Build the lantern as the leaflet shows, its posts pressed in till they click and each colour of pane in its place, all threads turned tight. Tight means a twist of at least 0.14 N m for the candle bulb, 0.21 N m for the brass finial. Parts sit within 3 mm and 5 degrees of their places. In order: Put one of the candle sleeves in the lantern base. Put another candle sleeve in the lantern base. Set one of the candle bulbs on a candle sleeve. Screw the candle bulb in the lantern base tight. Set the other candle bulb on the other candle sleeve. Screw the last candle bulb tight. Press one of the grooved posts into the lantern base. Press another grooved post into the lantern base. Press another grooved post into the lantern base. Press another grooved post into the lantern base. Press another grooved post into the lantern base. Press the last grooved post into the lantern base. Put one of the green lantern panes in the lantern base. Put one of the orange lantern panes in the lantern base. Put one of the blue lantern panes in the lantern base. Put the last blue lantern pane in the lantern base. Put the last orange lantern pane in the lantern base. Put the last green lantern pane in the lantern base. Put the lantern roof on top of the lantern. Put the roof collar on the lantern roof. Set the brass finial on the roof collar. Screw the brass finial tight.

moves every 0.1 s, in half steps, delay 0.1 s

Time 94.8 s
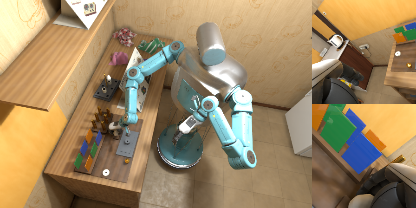C555 R453801403500600500401500513027t515525624i523567625m506567625e483731470 L549721364500600500577500564096t515512623i521394624m504394625e609705329

R498430506500492500500m500492497e474460522
R492418518500482500500t500516496i499493498m500491497e468454544
R488414532500470500500t501518495i499492498e464450566
R482418546500464500500t501519495m500490497e466452586
R480432558500462500500e474458596
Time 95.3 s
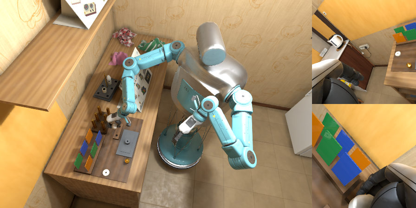C555 R451782408499600500400499497027t515525624i524566625m506567625e476721479 L549721364500600500577500564096t515512623i521394624m504394625e609705329

R474444572500460500500
R470454584500460500500
R466464596500462500500
R464472600500464500500
R462478602500464498500
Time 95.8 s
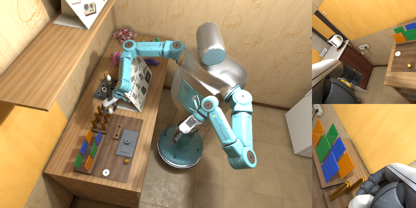C555 R444769429499600499407499463027t515525624i524566625m506567626e473711508 L549721364500600500577500564096t515512623i521394624m504394625e609705329

R462484604500464498500
R462488606500464500500
R462492606500464500500
R462496606500466500500
R462502606500468500500
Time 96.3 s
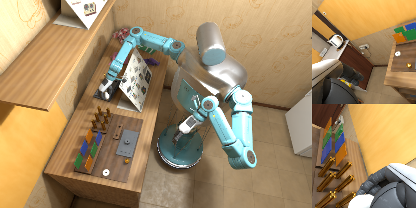C555 R434765456500600499424499435027t515525624i524566625m506567626e482705535 L549721364500600500577500564096t515512623i521394624m504394625e609705329

R460506606500474502500
R460510604500484502500
R462516604502492500500
R464522602
R466532596
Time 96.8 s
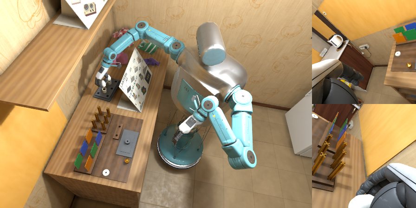C555 R425767481499600499435498424027t515525624i524566625m506567626e491701547 L549721364500600500577500564096t515512623i521394624m504394625e609705329

R472546584
R480564554t500518495m500490496
R492578524
R498570506
R500552502
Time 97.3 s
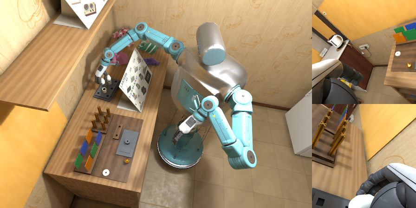C555 R419783498500600499435499424027t515525624i524566625m507567625e491704547 L549721364500600500577500564096t515512623i521394624m504394625e609705329

R500528500
hold
hold
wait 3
R500498498
hold
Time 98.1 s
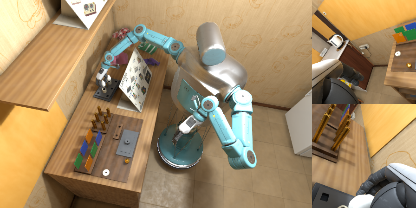C555 R419788498499600499435499424027t515525624i524566625m507567625e490706545 L549721364500600500577500564096t515512623i521394624m504394625e609705329

R500500498
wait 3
R500502500
R500504500
R500506500
R500508500
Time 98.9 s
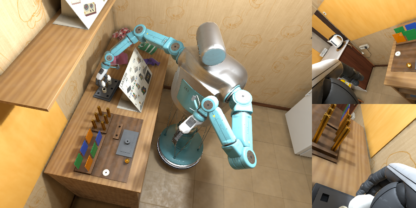C555 R419788498499600499435499424027t515525624i524566625m507567625e489706544 L549721364500600500577500564096t515512623i521394624m504394625e609705329

R502510500
R502512500
R500514500
R500516500
R500516500
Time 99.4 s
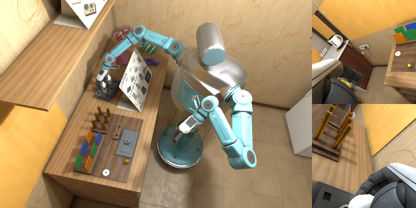C555 R419791498499600499435499424027t515525624i524566625m507567625e489707544 L549721364500600500577500564096t515512623i521394624m504394625e609705329

R500516500
hold
hold
R500502500502500500500
hold
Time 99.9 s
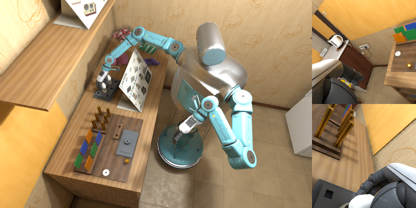C555 R419794498499600499435499424027t515525624i524566625m507567625e488709543 L549721364500600500577500564096t515512623i521394624m504394625e609705329

hold
hold
R500502502500516500500
R500502502500532500500t501516496i499493498
R500502502500538500500
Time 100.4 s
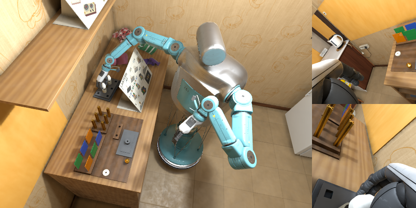C555 R419794498499600500435500424027t515525624i524566625m507567625e488708543 L549721364500600500577500564096t515512623i521394624m504394625e609705329

R502502500500538500500t501515496m499491496
R502502500500540500500
R500502500500542500500
R500502502500546500500t502514497i499494498
R500502502500552500500
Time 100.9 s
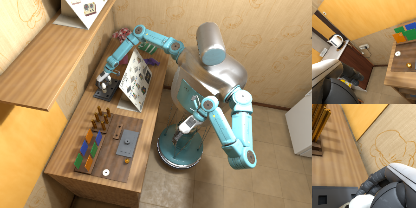C555 R419794498499600500413500451027t514525624i524566625m506567625e489706544 L549721364500600500577500564096t515512623i521394624m504394625e609705329

R500502502500560500500
R500502502500572500500
R500502502500586500500
R500502502500602500500
R500502502500612500500e462526436
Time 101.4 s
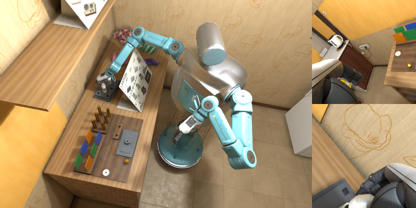C555 R419794498500600500401500511027t515525624i524567625m506567625e487709541 L549721364500600500577500564096t515512623i521394624m504394625e609705329

R500502502500616500500
R500502502502616500500
R502502502502616500500
R504502500502584500500
R504502500502538500500
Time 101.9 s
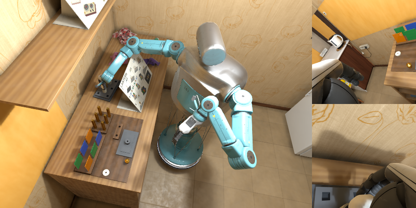C555 R418794498500600500457500590027t515524624i524566625m506566625e478717522 L549721364500600500577500564096t515512623i521394624m504394625e609705329

hold
hold
R502502500500498498500
hold
hold
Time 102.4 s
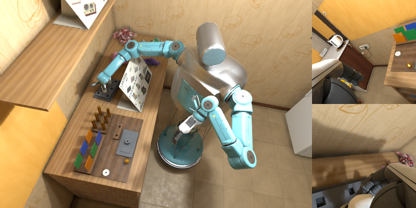C555 R419794498500600501474499596027t516525624i524566625m506566625e477718517 L549721364500600500577500564096t515512623i521394624m504394625e609705329

Rt500510498i499496499m500495499
Rt500502500i500499500m500499500
Rt500499500i500501500m500501500
R500502500500494500500t500499500i500501500m500501500
R500500500500470500500t500498500i500502500m500502500
R498498500498442500500t500498500i500502500m500503500e512476550
R498498502498418500500t500496500i500504500m500504500
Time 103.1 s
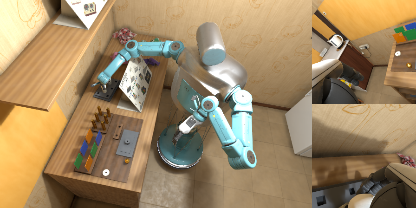C555 R419794498500600501466499594031t516523625i524569625m506568625e477718519 L549721364500600500577500564096t515512623i521394624m504394625e609705329

R500500500498404500500t500497500i500503500
R500500498498398500500m500502500
R500500498498396500500i500501500m500502500
R500500500500396502500t499500500i500501500
R502498500498398502500
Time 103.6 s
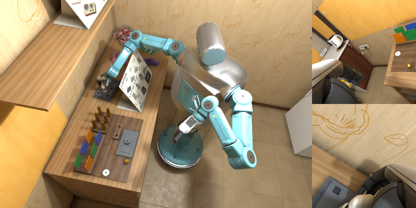C555 R419794498501600500408501539038t516519625i524572625m506573625e484711537 L549721364500600500577500564096t515512623i521394624m504394625e609705329

R502498498498408500500i500501500
R500498500498420500500
R498498500498446502500
hold
hold
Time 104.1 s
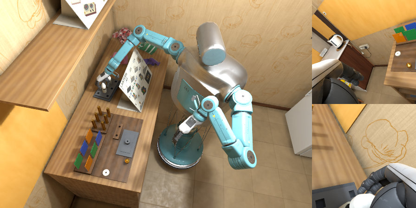C555 R419794498500600500406500466040t515519625i524574625m506574625e489707544 L549721364500600500577500564096t515512623i521394624m504394625e609705329

hold
Rt500505500i500497500m500496500
Rt500506500i500496500m500495500
Ri500496500m500495500
Rt500505500i500496500m500495500
Rt500499500i500496500m500495500
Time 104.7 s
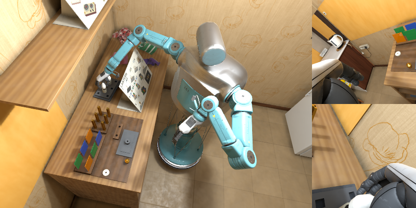C555 R419794498500600500407500464031t515524625i524570625m506569625e489707544 L549721364500600500577500564096t515512623i521394624m504394625e609705329

Rt500499500i500496501m500500499
Rt500505499i499500500m500498499
R500502500500506498500t501513497i499498499m500496498
R500502500502528498500t501517496i499496498m500493498
R500500500502556500500t501512497m500494498
R500500500500580500500
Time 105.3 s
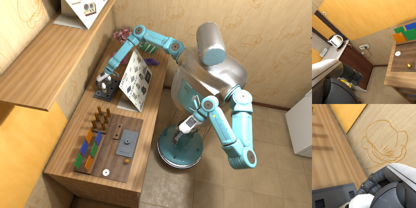C555 R419794498501600500404501472027t515526624i524568625m507568625e489707544 L549721364500600500577500564096t515512623i521394624m504394625e609705329

R498500502500596502500t501512497m499493498e474514464
R498500502500602502500t502513497i499495499
R498500502500604500500t502515497i499494499m499492498
R500500504500604500500t502516496i499494499
R500500504500602500500
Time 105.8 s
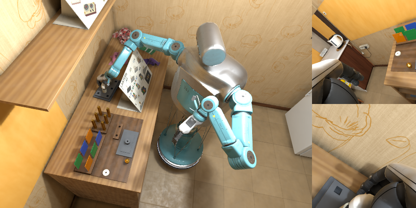C555 R419794498500600499414500551027t515525624i524567625m506567625e483711534 L549721364500600500577500564096t515512623i521394624m504394625e609705328

R500500502502596498500t501517496
R502500502502584498500
R502500502502550500500
R502500502500518500500
hold
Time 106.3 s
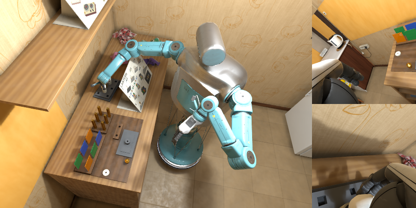C555 R419794498500600500472500596027t516526625i524567625m506567625e477718518 L549721364500600500577500564096t515512623i521394624m504394625e609705329

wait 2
Rt500508498i500497499m500496499
Rt500499500i500499500m500499500
Ri500501500m500501500
R502500502500494500500t500499500i500502500m500502500
R500500500500470500500t500499500i500503500m500503500
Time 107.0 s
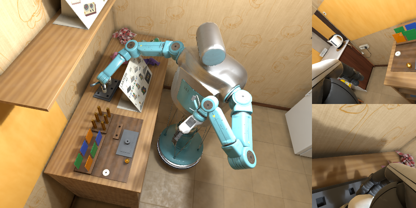C555 R419794498500600500473500596030t516523625i524568625m506568626e477718518 L549721364500600500577500564096t515512623i521394624m504394625e609705329

R498500498500442500500t499498500i500503500m500503500e510480542
R500500498500418500500t499496500i500504500m500505500
R500500498500406500500
R500502500500398500500t500498500
R500500500498396500500
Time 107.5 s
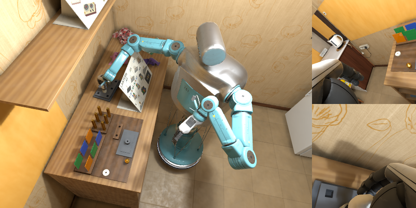C555 R418794498500600500428499569038t515520625i524573625m506573626e481714530 L549721364500600500577500564096t515512623i521394624m504394625e609705329

R502500500498396500500t500501500
R502500498498398500500
R500500498498408500500
R500498500498422500500
R498498502500448500500
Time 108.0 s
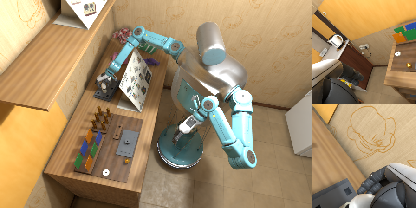C555 R419795498500600500401500487039t515520625i524573625m506574626e488708543 L549721364500600500577500564096t515512623i521394624m504394625e609705329

R498498500498476502500
hold
R500500500500500500500
hold
hold
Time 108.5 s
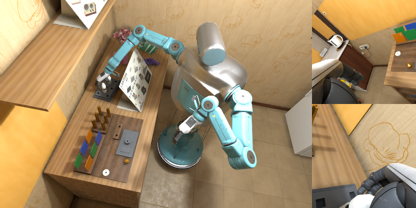C555 R419794498500600500407500464039t515520625i524573625m506574626e489707544 L549721364500600500577500564096t515512623i521394624m504394625e609705329

Rt500505500i500496500m501496500
Rt500506500i500495500m501494500
R500500500500502500500t500506500i500495500
Rt500501500i500495500m500494500
Ri500495500m500499499
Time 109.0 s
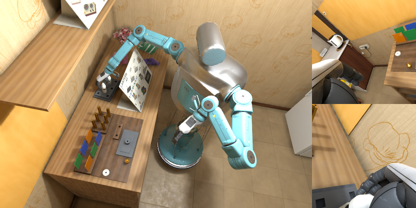C555 R419794498500600500406500465030t516524625i524568625m507569626e489707544 L549721364500600500577500564096t515512623i521394624m504394625e609705329

Rt500504499i500499500m500498499
Rt500510497i499498499m499496498
R500500500500506500500t501516496i499496498m499493498
R500500500500528500500t501513497m500494498
R500500500500554500500i499495499
R498500500500580500500
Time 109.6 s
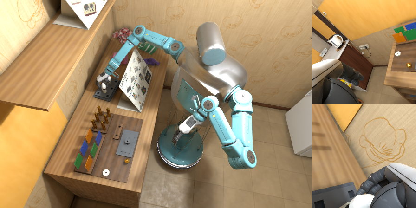C555 R419794498500600500404500472027t515526624i524567625m506568625e489707544 L549721364500600500577500564096t515512623i521394624m504394625e609705329

R498500500500596500500e474516462
R498500502500602500500t501514497i499494499m499493498
R498500502500604500500t501516496i499493498
R500500502500604500500t501517495m499492497
R500500502502602500500e466526424
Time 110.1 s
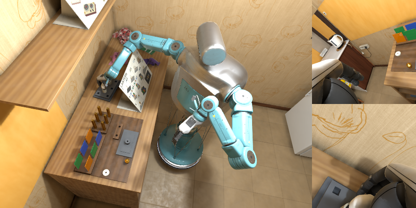C555 R418794498500600499419500559027t515525624i524566625m506568625e483712534 L549721364500600500577500564096t515512623i521394624m504394625e610705329

R502500502502596498500
R502498502502582498500t502517496m500493498
R502500500500550500500
hold
R502498502500502500500
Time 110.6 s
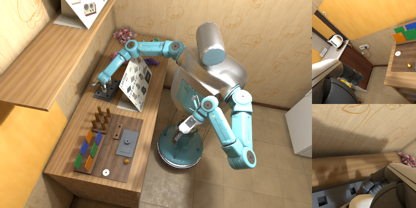C555 R418795498500600499473500596026t515526624i524567625m506568625e477718518 L549721364500600500577500564096t515512623i521394624m504394625e609705329

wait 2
Rt500508498i499496499m500496499
Rt500499500i500499500m500499500
Ri500501500m500501500
R502500500500494500500t500499500i500502500m500502500
R500500500500470500500t500499500i500503500m500503500
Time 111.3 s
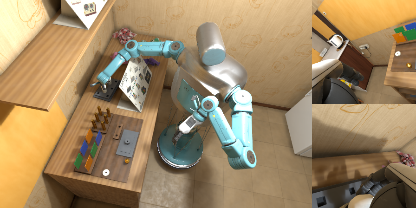C555 R419794498500600500473500596030t516523625i524568625m506569626e477718517 L549721364500600500577500564096t515512623i521394624m504394625e609705329

R500500500500442500500t500498500i500503500m500503500
R498500500500418500500t499495500i500504500m500504500
R500500500500406500500t499496500
R500500500500400500500t499498500
R502500498498396500500
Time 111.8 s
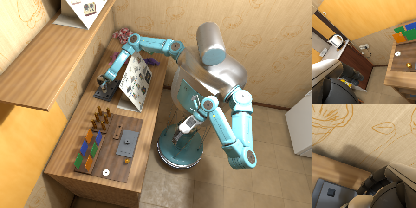C555 R418794498500600500428500569038t516520625i524573625m506573626e481714530 L549721364500600500577500564096t515512623i521394624m504394625e609705329

R502500498498396500500
R500500500498398500500
R500500500498408500500
R500498500498420500500
R498498500498448502500
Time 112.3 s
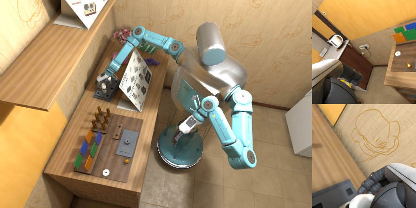C555 R419795498501600500402501480039t515519625i524573625m506574626e488708543 L549721364500600500577500564096t515512623i521394624m504394625e609705329

R496498500498478502500
hold
R500500500500500500500
hold
hold
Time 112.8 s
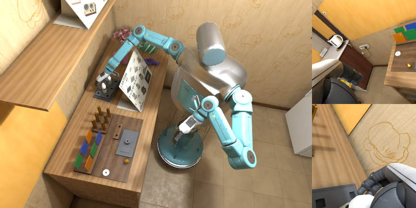C555 R419795498500600500407500464039t515519625i524573625m506574626e489707544 L549721364500600500577500564096t515512623i521394624m504394625e609705329

hold
hold
R500500502
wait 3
Rt500505500i500497500m500496500
Rt500507500i500496500m500494500
Ri500496500
Rt500506500i500496500m500494500
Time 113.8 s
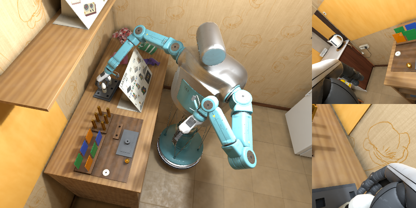C555 R419795498500600500407500464035t515522625i524572625m506572626e489707544 L549721364500600500577500564096t515512623i521394624m504394625e609705329

Rt500500499i500496500m500499499
Ri500495500
R500500500500502500500t500508498i499498499m500496498
R500500500500506500500t501514497i499497499m500493498
R502500500500528500500t501515498
R500500500500554500500i499496499
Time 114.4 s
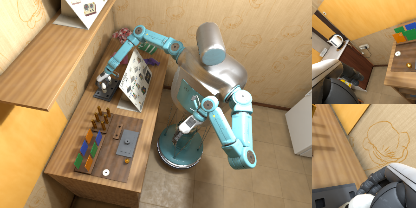C555 R419795498500600500406500466028t515525624i524568625m506568625e489707544 L549721364500600500577500564096t515512623i521394624m504394625e609705329

R498500500500580500500i499495499e482508476
R498500500500596500500t501513497m500493498
R498500500500602500500t502514496i499494499m500492498
R498502500500604500500t502517495i499493498
R498502502502604500500m500492497
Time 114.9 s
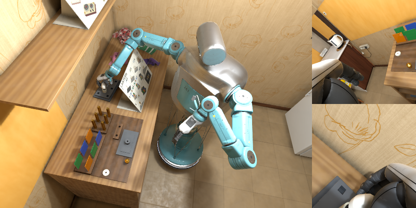C555 R419795498500600499406500534027t515526625i524567625m506567625e485710538 L549721364500600500577500564096t515512623i521394624m504394625e609705329

R498502502502602500500e466526422
R500500502500596500500
R500500500500584500500
R500500500500552498500
hold
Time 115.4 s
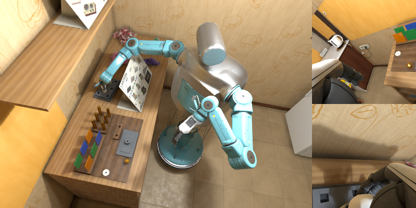C555 R419795498499600500458500591027t515525625i524567625m507567625e477717520 L549721364500600500577500564096t515512623i521394624m504394625e609705329

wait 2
Rt501509498i500497499m500496499
Rt499500500i500499500m500499500
R500500502t500499500i500501500m500501500
R500500502500496500500t500499500i500502500m500502500
R500500500500472500500t500499500i500503500m500503500
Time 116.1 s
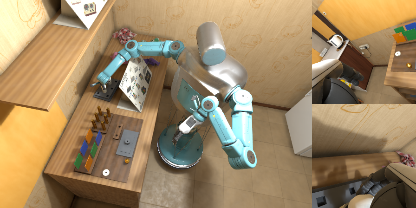C555 R419795498500600500473500596029t514523625i524568625m507568625e477718517 L549721364500600500577500564096t515512623i521394624m504394625e609705329

R500500500500444500500t500498500i500503500m500503500
R500500500500418500500t500496500i500504500m500504500
R500502500500404500500
R502502500500398500500t501498500
R502500500498398500500t501500500m500501500
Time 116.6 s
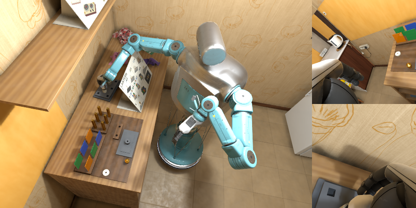C555 R418795498500600500428500569038t514520625i524572625m507573625e481714529 L549721364500600500577500564096t515512623i521394624m504394625e610705329

R502500500498396500500
R500498498498398500500
R500500498498408500500
R500500500498422500500
R498498502498448502500
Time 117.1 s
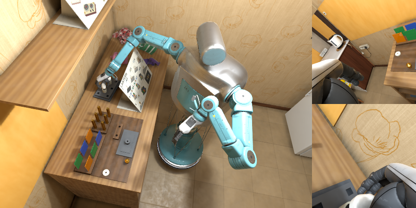C555 R419795498501600501402501480039t515520625i524573625m507574625e488708543 L549721364500600500577500564096t515512623i521394624m504394625e610705329

R496496500498478502500
hold
R500500500
R500500500500500500500
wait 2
Rt500505500i500497501m500496500
Rt500506500i500496501m500495500
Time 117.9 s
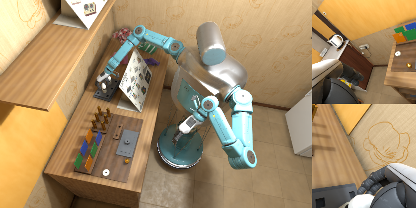C555 R419795498500600500407500464039t515520625i524573625m507574625e489707544 L549721364500600500577500564096t515512623i521394624m504394625e609705329

Rt500506500i500495500m500495500
Rt500503500i500493500m500494500
Rt500500499i500493500m500494500
Rt500504499i499498499m500498499
R502502500500502500500t501512497i499497498m500497498
